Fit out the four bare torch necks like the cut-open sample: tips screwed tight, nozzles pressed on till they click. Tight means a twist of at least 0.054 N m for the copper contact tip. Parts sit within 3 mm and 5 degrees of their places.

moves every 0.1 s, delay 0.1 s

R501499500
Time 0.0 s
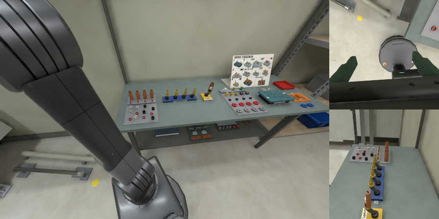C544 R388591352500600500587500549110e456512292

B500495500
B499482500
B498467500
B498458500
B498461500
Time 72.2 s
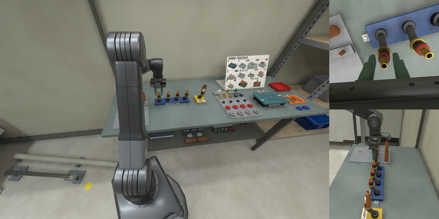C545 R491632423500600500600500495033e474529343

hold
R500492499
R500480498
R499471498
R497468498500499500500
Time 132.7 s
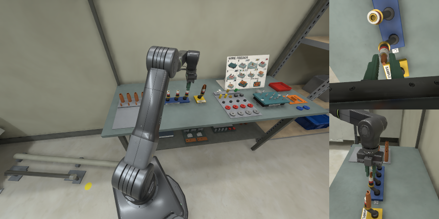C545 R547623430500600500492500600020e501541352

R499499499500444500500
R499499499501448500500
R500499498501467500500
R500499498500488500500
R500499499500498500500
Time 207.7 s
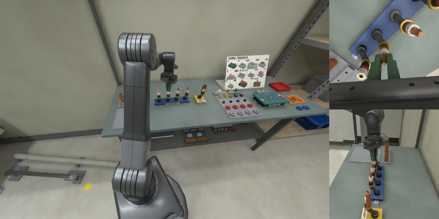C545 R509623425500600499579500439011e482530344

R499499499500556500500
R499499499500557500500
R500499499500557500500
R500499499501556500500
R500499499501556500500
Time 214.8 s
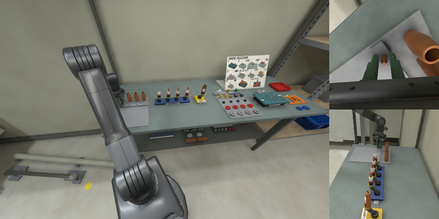C545 R415652415500600500540500592019e438538344

hold
R500497500
R500487500500498500500
R503474499500495500500
R514462500501490500500
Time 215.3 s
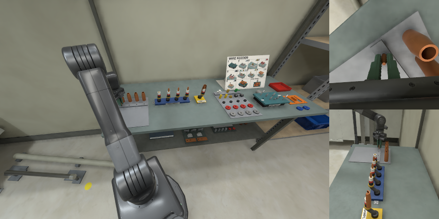C545 R415649415500600499538500593011e438538344

R527457502500485500500
R538461503500478500500
R544468503500473500500
R549473503500469500500
R551477504500466500500
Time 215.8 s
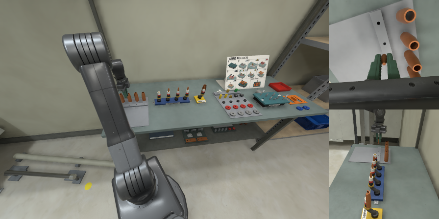C544 R432630417500600500501500600011e449529337

R553480504500464499500
R553483504500464499500
R554485504500464499500
R554488504500464500500
R554489504500464500500
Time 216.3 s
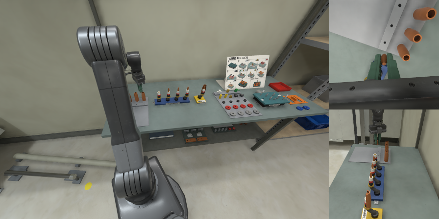C545 R461621420500600500440500580011e461525335

R554491504501465500500
R552494504501469499500
R547498503500474499500
R534502502500478500500
R521505501500482500500
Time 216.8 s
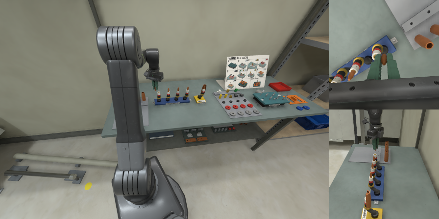C545 R487618422500600500406500535011e472525337

R510503500500489499500
hold
R500499498
hold
R499500498
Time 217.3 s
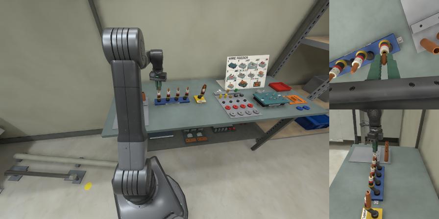C545 R491619423500600500402500522011e475526339

R499503499
R499507499
R500507498
R500505498501503500500
R500502499501523500500
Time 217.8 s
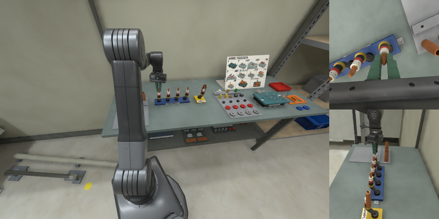C545 R491622423500600500403500523011e475527339

R500501499500544500500
R500501499500554500500
R500501499500557500500
R500501498500557500500
R500501498500557500500
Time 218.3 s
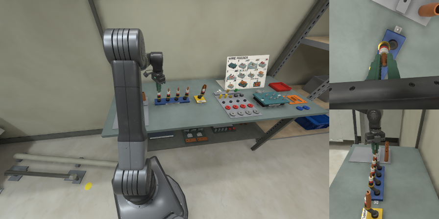C544 R491622423500600500451500587011e475527340

R500501498500557500500
R500501498500557500500
R500501498500557500500
R500501498500557500500
R500501498500557500500
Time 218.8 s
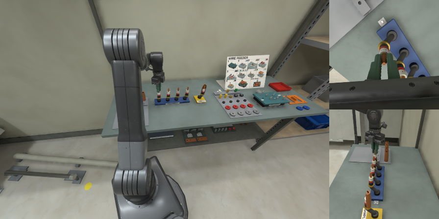C544 R491622423500600500551500586011e475527339

R500501498500557500500
R500501499500557500500
R500501499500558500500
R500500499500558500500
R500500499500557500500
